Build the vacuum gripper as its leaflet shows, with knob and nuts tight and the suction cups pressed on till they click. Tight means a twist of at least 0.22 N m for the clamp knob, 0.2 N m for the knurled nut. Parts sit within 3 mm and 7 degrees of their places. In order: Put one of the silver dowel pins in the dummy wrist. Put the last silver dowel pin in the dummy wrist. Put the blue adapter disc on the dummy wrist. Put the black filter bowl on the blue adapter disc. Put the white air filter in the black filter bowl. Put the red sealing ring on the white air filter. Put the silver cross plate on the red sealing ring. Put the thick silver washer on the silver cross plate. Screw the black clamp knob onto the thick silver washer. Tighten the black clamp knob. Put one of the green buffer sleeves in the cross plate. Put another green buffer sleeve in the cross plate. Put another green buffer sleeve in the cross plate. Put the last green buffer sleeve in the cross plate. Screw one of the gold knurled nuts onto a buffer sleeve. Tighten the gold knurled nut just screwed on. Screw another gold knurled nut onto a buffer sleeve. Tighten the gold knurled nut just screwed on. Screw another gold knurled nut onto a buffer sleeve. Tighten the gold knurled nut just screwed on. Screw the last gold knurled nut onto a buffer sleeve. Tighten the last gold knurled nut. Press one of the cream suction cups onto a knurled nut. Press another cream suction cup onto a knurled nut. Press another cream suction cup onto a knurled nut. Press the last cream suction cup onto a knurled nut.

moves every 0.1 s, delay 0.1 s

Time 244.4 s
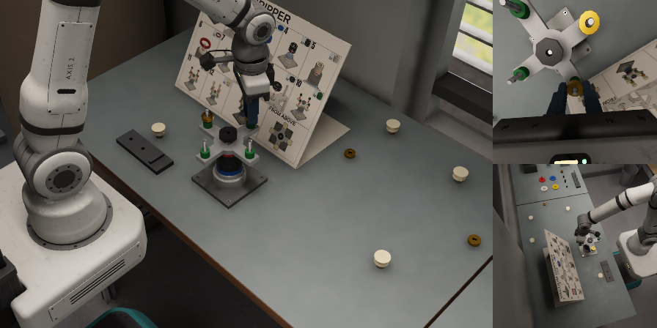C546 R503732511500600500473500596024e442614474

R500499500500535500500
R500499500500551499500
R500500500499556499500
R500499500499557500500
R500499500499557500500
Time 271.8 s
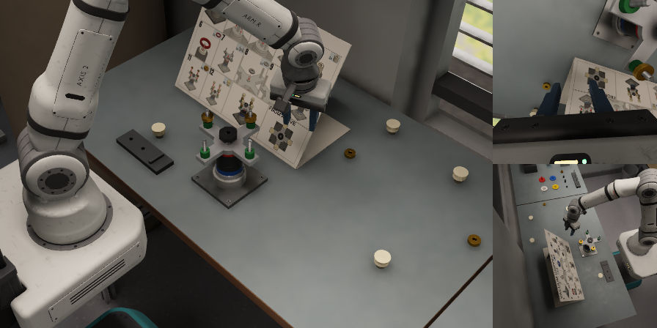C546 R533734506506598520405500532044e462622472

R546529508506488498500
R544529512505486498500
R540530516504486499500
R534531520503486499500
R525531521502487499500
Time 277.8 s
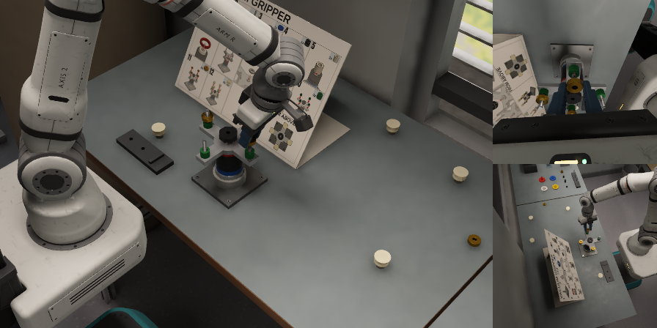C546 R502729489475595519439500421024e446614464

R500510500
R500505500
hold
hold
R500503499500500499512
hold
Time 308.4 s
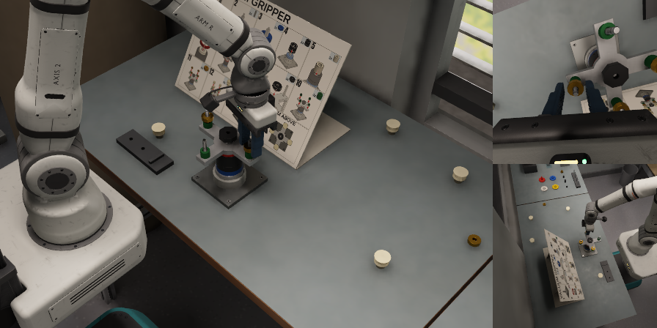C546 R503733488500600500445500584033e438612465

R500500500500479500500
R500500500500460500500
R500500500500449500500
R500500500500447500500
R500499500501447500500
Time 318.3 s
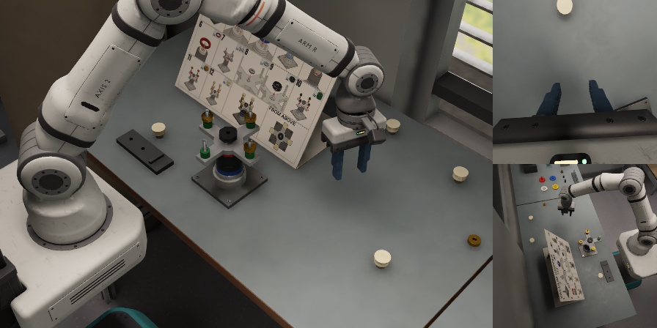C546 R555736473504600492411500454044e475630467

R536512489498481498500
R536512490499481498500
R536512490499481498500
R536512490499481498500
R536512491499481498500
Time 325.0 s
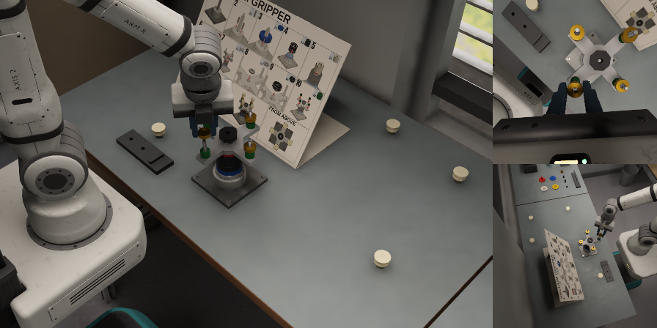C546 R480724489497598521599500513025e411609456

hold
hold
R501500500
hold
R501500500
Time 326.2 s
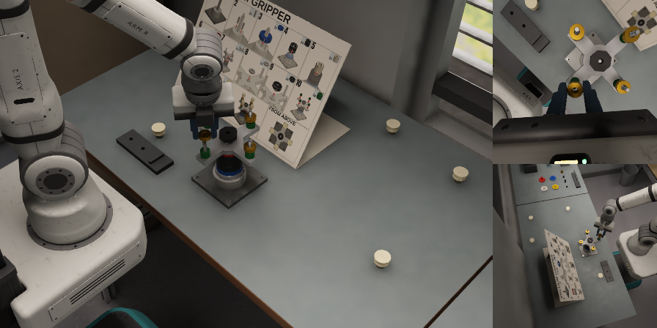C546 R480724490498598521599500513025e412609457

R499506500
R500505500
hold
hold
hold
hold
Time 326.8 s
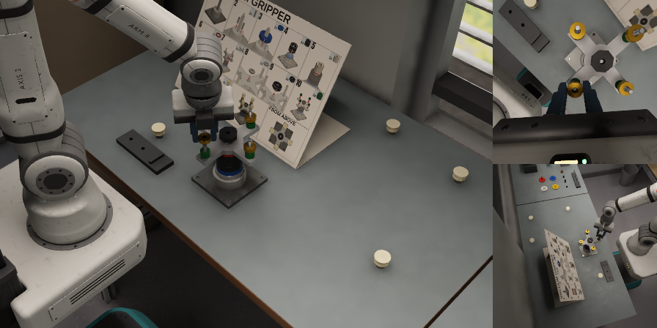C546 R480726490498598521599500513025e414609457

R500501500
R500502500
R500507500
R500511500
R500512500
R500509500
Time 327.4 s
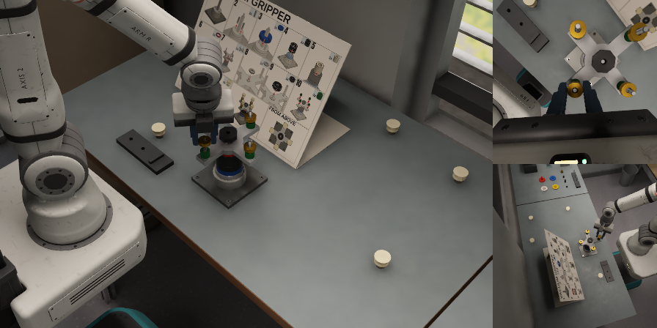C546 R480729490498598521599500513025e416609458

R500505500
hold
hold
R501503500499500500511
hold
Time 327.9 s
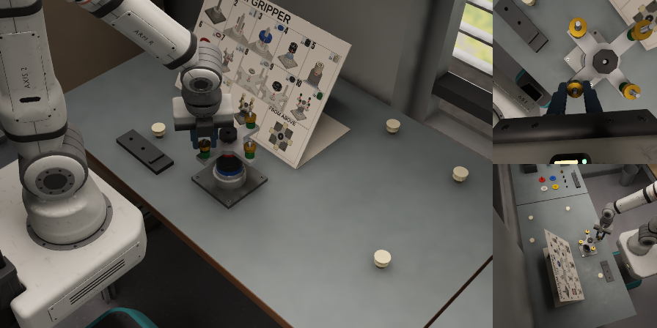C546 R480731490497598521599500512026e418609458

hold
hold
R499499499497500500500
R500500498492500499500
R500500498487500498500
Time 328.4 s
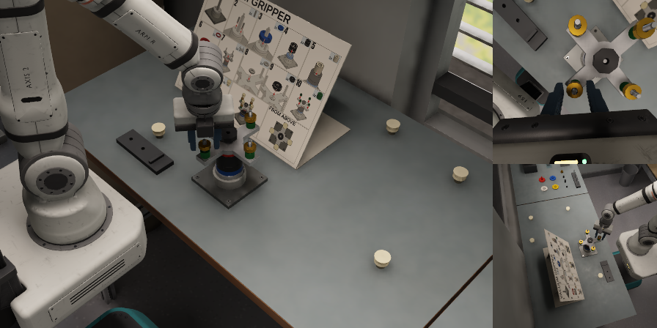C546 R480732489498599515599500512036e419609459

R500500497486500498500
R501500498489488498497
R501500499495467499500
R500499499499452500500
R500499499500446500500
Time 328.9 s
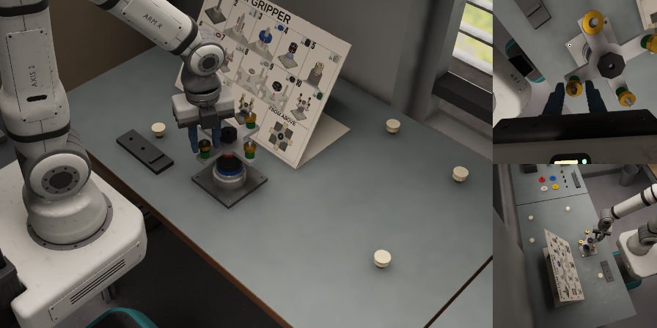C546 R480732488500600500587500550033e420609460

R500500500501446500500
R500500501501446500500
R500500500501446500500
R500500499500445500500
R500500500500457500500
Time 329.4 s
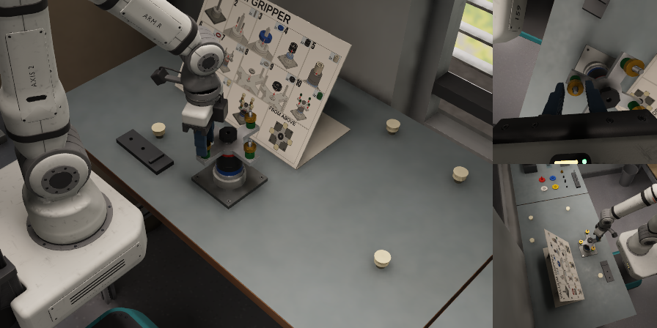C546 R480732488500600500517500599033e420609460

R500500500500478500500
hold
hold
R500500500501500500480
hold
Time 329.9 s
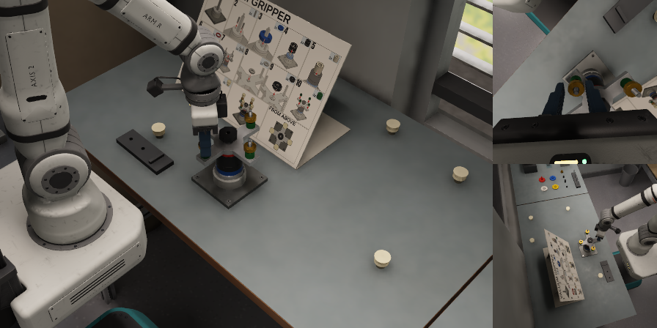C546 R480732488500600500487500599033e420609460

hold
hold
hold
hold
R500499498499513500500
R500500498499534500500
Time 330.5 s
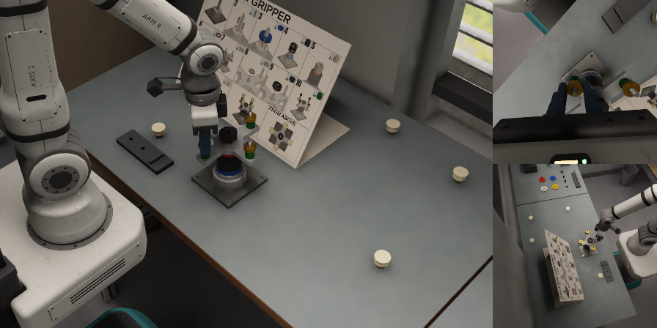C546 R480732489500600501487499599025e420609460

R500500498499550500500
R500500498499557500500
R500500499499558500500
R501500499498558500500
R501500499498557501500
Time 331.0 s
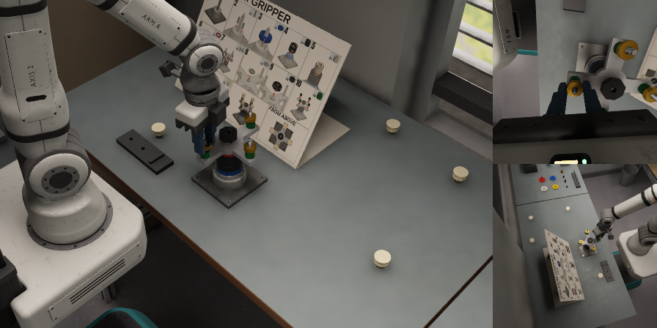C546 R480732489500600501571499570025e420609460

R501500499499557501500
R501500499499557500500
R501500499499557500500
R501500499499557500500
R501500499499557500500
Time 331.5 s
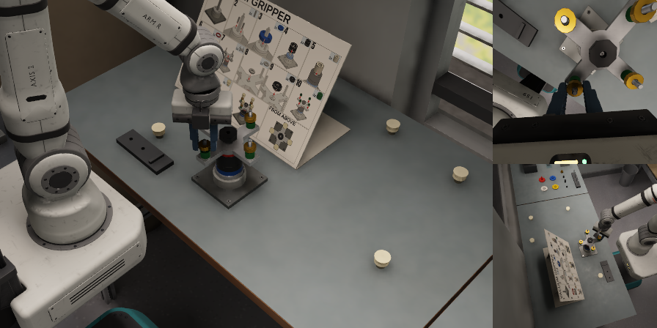C546 R480732489500600500599500486025e420609460

R501500499499557500500
R501500499499557500500
R501500499499558500500
R501500499499558500500
R502500499499557500500
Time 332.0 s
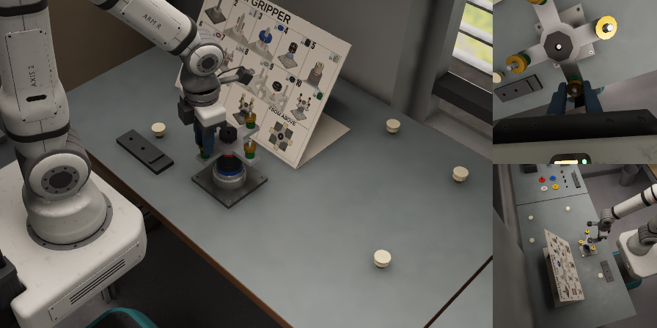C546 R480732489500600500530500405025e420609460

R502500499499557499500
R502500498499557499500
R502500498499557500500
R501500498499557500500
R501500498498557500500
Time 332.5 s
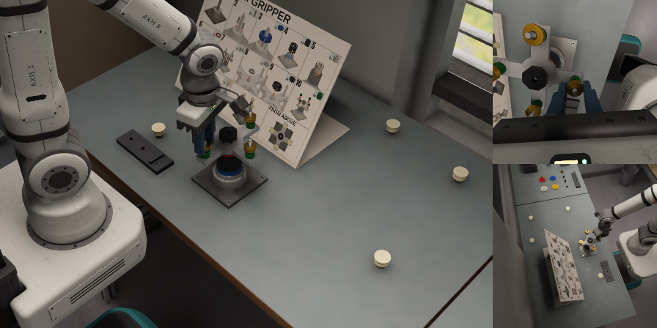C546 R480732489500600501434500424025e420609460

R501500498498557500500
R501500498498557500500
R501500498499557500500
R501500498499557500500
R501500498499558500500
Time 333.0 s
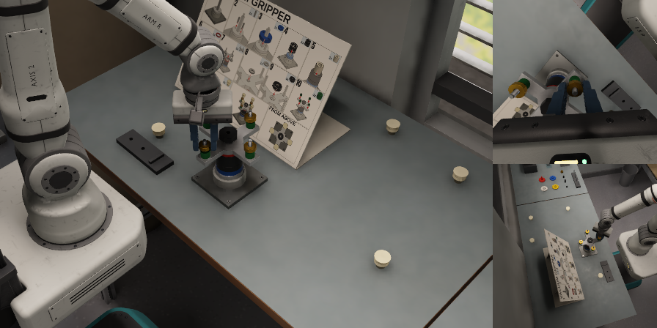C546 R480732489500600501401500516025e420609460

R501500498499558500500
R501500498499545500500
R500500498499523500500
hold
hold
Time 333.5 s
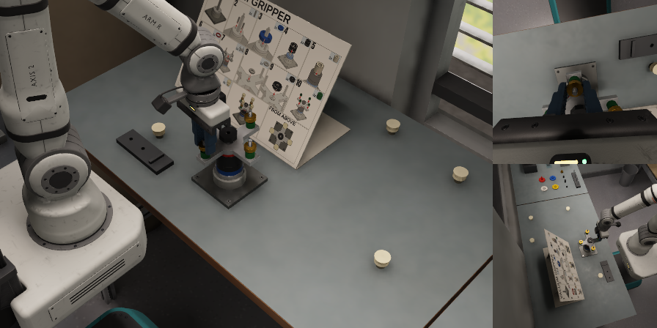C546 R480732489500600501436500577025e420609460

hold
R500500499499500500510
R500500499499500500508
hold
hold
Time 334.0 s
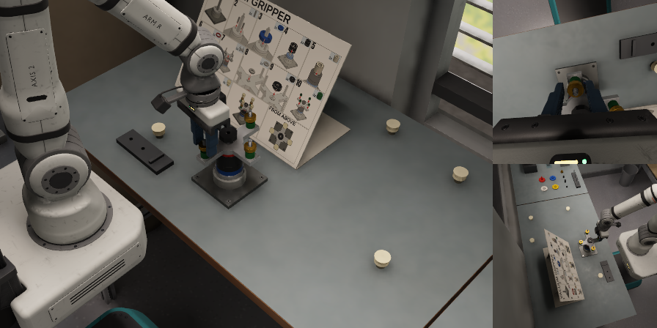C546 R480732488500600500437500577033e420609460

R500500500500488500500
R500500499500466500500
R500500500501449500500
R500500500501443501500
R500500500500443501500
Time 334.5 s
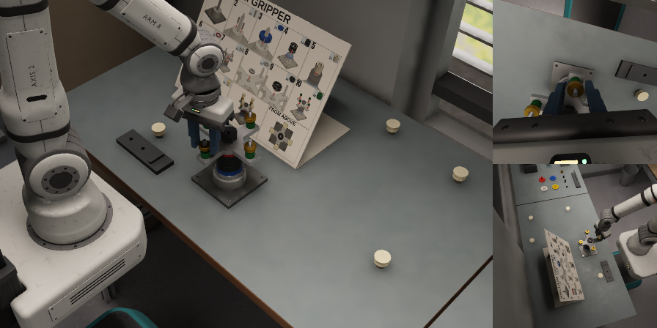C546 R480732488500600500403500526033e420609460

R501500500500443500500
R500499500501443500500
R500499500501443500500
R500500500501443500500
R500500500500443500500
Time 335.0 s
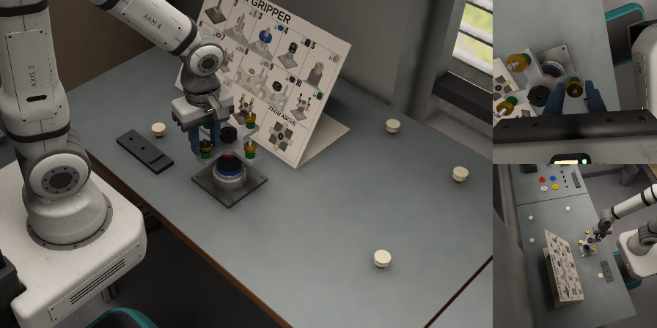C546 R480732488500600500428500431033e420609460

R500500500500443500500
R500500500500443501500
R500500500501443501500
R500500500501443500500
R500499500501443500500
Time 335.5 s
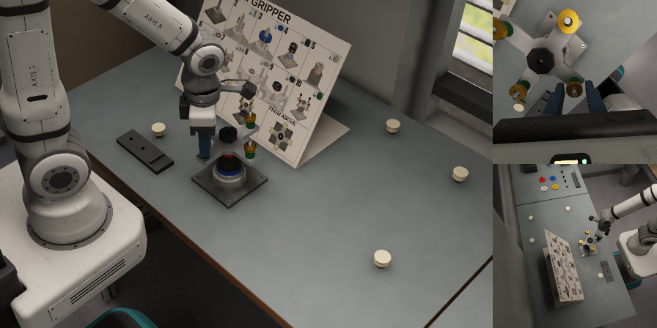C546 R480732488500600500512500401033e420609460

R500499500500443500500
R500500500500443500500
R500500500500443500500
R500500500501443500500
R500500500501443500500
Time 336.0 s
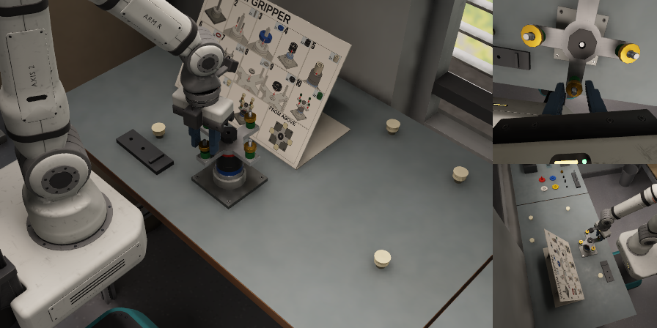C546 R480732488500600500591500459033e420609460

R500500500500443500500
R500499500500443500500
R500500500500443500500
R500500500501443500500
R500500500501443500500
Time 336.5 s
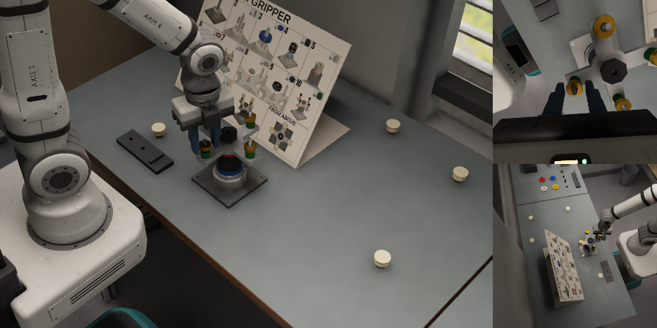C546 R480732488500600500582500557033e420609460

R500499500501443500500
R500500500500443500500
R500500500500443500500
R500500500500455500500
R500499500500477500500
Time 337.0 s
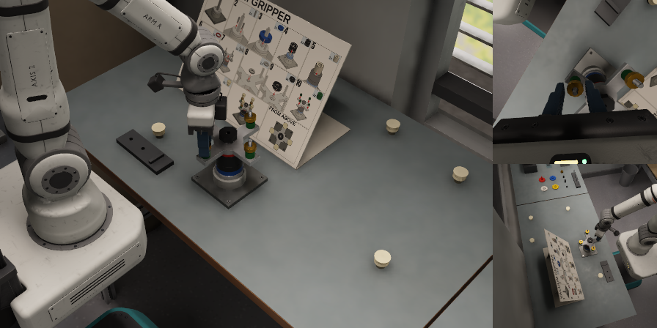C546 R480732489500600500489500599033e420609460

hold
R500500500
R500500500500500500480
hold
hold
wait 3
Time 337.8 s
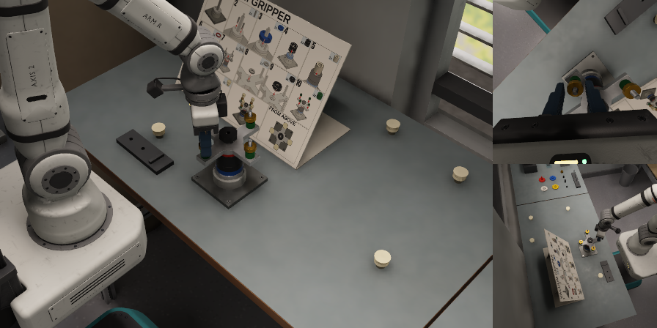C546 R480732489500600500484500599027e420609460

R500500499
hold
R500500499500512500500
R500500499500534500500
R500500499500551500500
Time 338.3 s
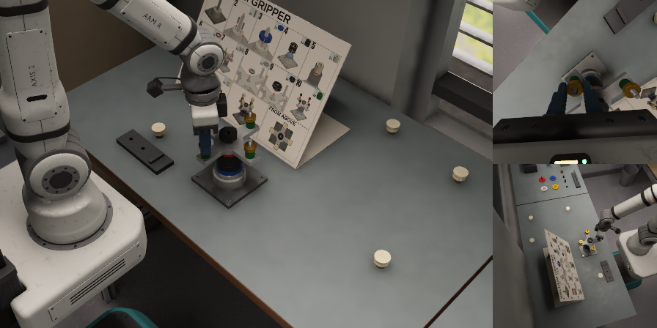C546 R480732489500600500496500600025e420609460

R500500499500557500500
R500500499499558500500
R500500499499557500500
R500500499499557500500
R500500499499557500500
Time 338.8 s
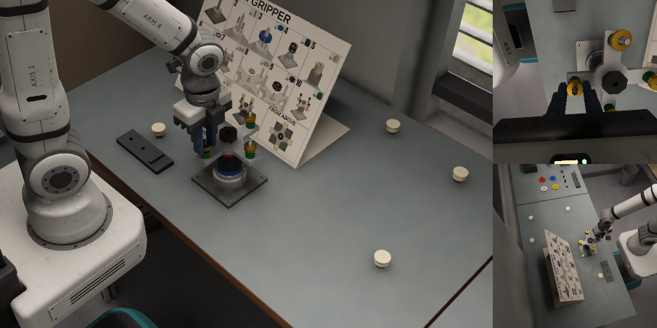C546 R480732489500600500582500557025e420609460

R500500499499557500500
R500500499499557500500
R500500499499557500500
R501500499499557500500
R501500499499557500500
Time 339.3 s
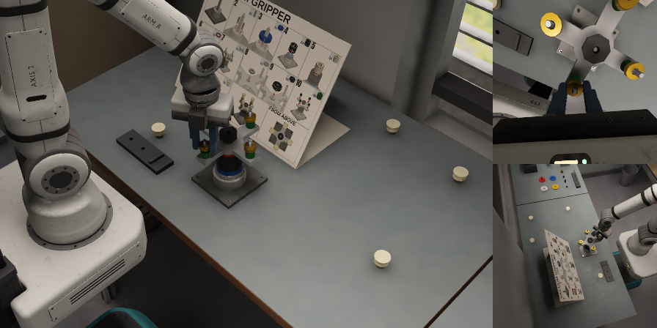C546 R480732489500600500595500468025e420609460

R501500499499557500500
R501500499499557500500
R501500499499557500500
R501500499499558500500
R501500499499558500500
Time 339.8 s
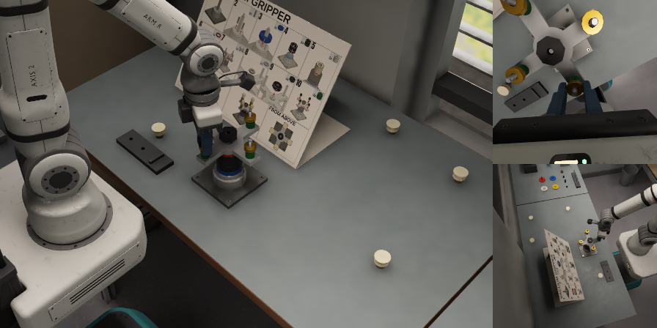C546 R480732489500600500522500402025e420609460

R501500499499557499500
R501500499499557499500
R501500499499557500500
R501500499499557500500
R501500499499557500500
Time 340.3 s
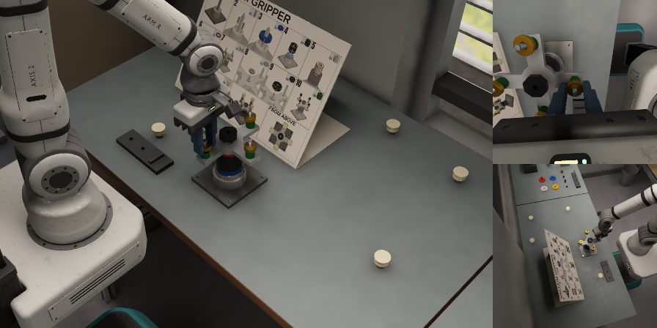C546 R480732489500600501427500431025e420609460

R500500499499557500500
R500500499499557500500
R500500499499557500500
R500500499499557500500
R500500499499557500500
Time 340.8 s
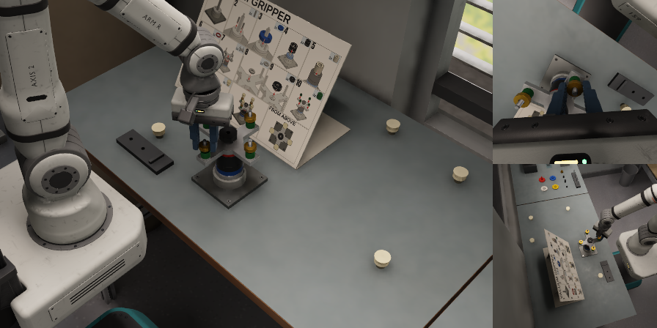C546 R480732489500600501407500536024e420609460

R500500499499545500500
R500500499499523500500
hold
hold
hold
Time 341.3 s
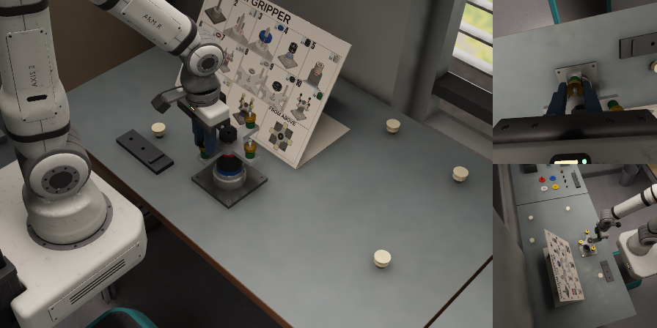C546 R480732489500600500437500577024e420609460

R500500499500500500510
R500500499500500500509
hold
hold
R500500500500487500500
R500500500500465500500
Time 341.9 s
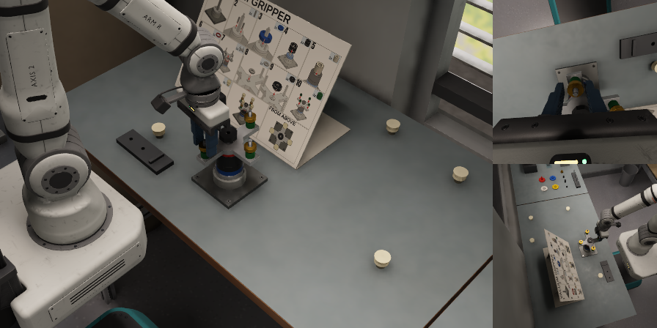C546 R480732488500600500432500574033e420609460

R500500500500449500500
R500500500500444501500
R500500500501443501500
R500500500501443500500
R500499500501443500500
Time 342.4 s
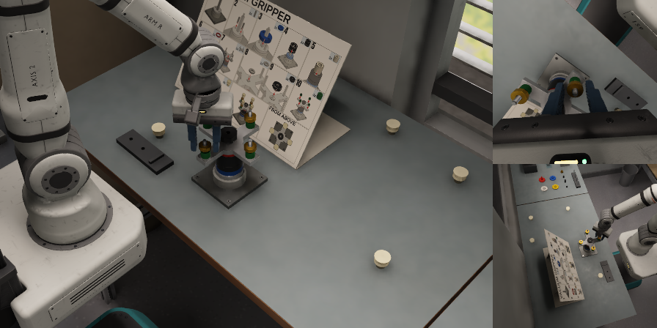C546 R480733488500600500401500485033e420609460

R500499500500443500500
R501500500500443500500
R500500500501443500500
R500500500501443501500
R500500500500443500500
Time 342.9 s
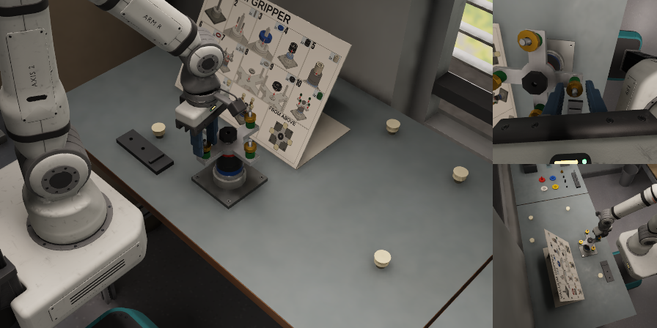C546 R480732488500600500461500408033e420609460

R500500500500443500500
R499500500500443500500
R500500500501443500500
R500500500501443501500
R500499500500443501500
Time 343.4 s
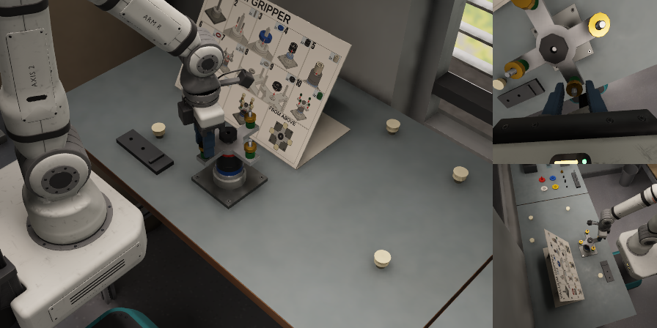C546 R480732488500600500559500419033e420609460

R500500500500443500500
R500500500501443500500
R500500500501443500500
R500500500500443500500
R500500500500442500500
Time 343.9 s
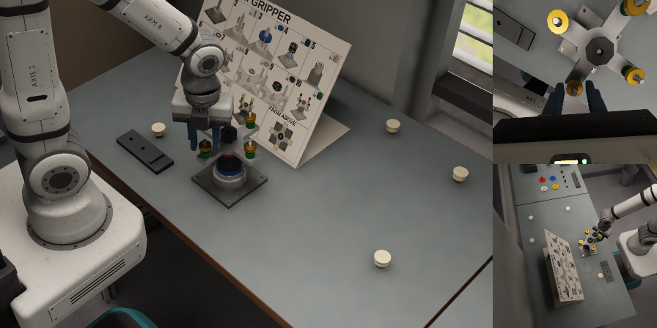C546 R480732488500600500600500509033e420609460

R500500500501443500500
R500499500501443500500
R500499500501443500500
R500500500500443500500
R500500500500443500500
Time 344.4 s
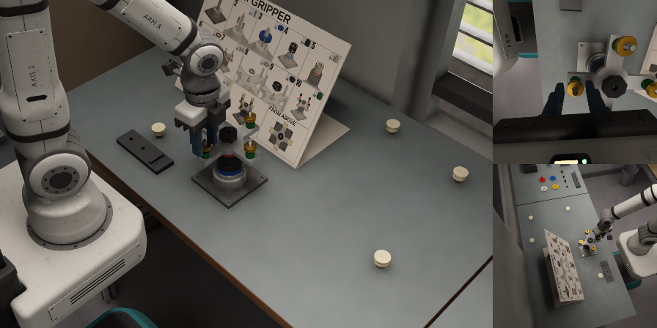C546 R480732488500600500544500590033e420609460

R500500500501443500500
R500500500501455500500
R500500500500477500500
hold
hold
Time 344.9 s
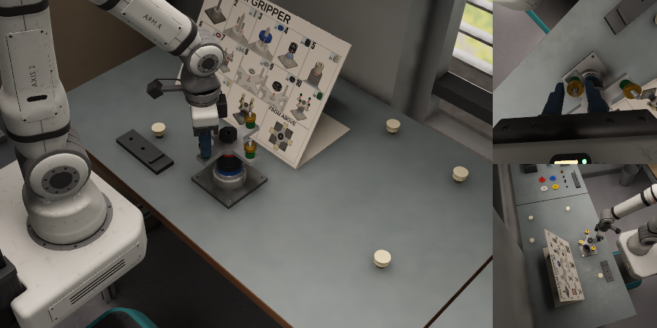C546 R480732489500600500484500599033e420609460

R500500500500500500480
hold
hold
hold
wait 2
R500500499500513500500
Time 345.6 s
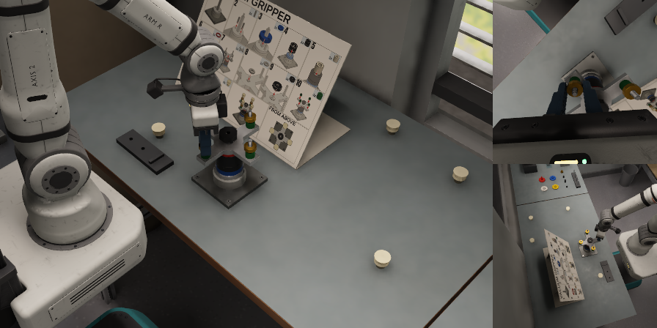C546 R480732489500600500483500599024e420609460

R500500499500534500500
R500500499500551500500
R500500499500557500500
R500500499499557500500
R500500499499557500500
